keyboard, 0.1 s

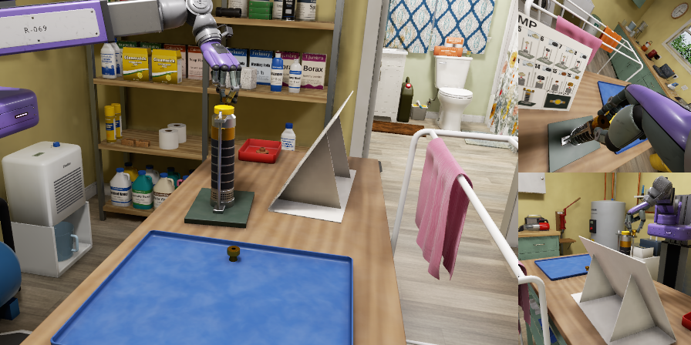R -69 218 1139, 0 100 1, 64 1 -77, 19, tips 15 30 122, 24 65 123, 6 65 122, -8 29 65, -17 31 57. Base. Camera 503, 2 34 94, 100 -5 0

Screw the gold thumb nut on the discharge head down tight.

> e10 x15
